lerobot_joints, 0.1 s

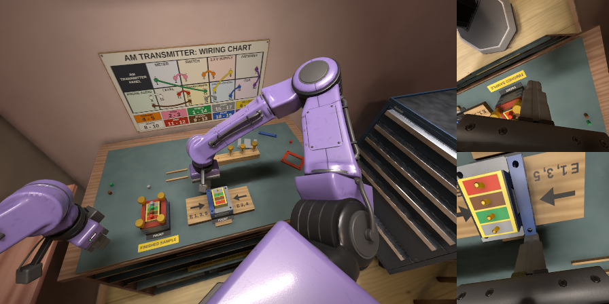R joints 127 49 32 119 -64 -64 102, 427 -245 66, 0 -1 -100, 49 87 -1, 0. L joints 104 37 77 114 -52 -98 38, 430 88 162, 0 0 -100, 91 41 0, 0. Torso joints 763. Base. Head -43 48. Camera 108 -54 662, 49 -46 -74, -68 -73 0
{"right_j1.pos": 126.8, "right_j2.pos": 48.9, "right_j3.pos": 31.9, "right_j4.pos": 119.4, "right_j5.pos": -63.9, "right_j6.pos": -64.4, "right_j7.pos": 102.5, "right_grip.pos": 0, "left_j1.pos": 104.1, "left_j2.pos": 37.3, "left_j3.pos": 76.7, "left_j4.pos": 113.7, "left_j5.pos": -51.9, "left_j6.pos": -97.7, "left_j7.pos": 38.5, "left_grip.pos": 0, "t1.pos": 762.8, "forward.pos": 0.0, "left.pos": 0.0, "turn_left.pos": 0.0, "pan.pos": -43.2, "tilt.pos": 47.9}

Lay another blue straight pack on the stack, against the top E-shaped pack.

{"right_j1.pos": 126.7, "right_j2.pos": 48.8, "right_j3.pos": 32.0, "right_j4.pos": 119.9, "right_j5.pos": -64.2, "right_j6.pos": -64.4, "right_j7.pos": 103.1, "right_grip.pos": 0, "left_j1.pos": 104.1, "left_j2.pos": 37.4, "left_j3.pos": 76.7, "left_j4.pos": 113.7, "left_j5.pos": -51.9, "left_j6.pos": -97.7, "left_j7.pos": 38.4, "left_grip.pos": 0, "t1.pos": 762.8, "forward.pos": 0.0, "left.pos": 0.0, "turn_left.pos": 0.0, "pan.pos": -43.2, "tilt.pos": 47.9}
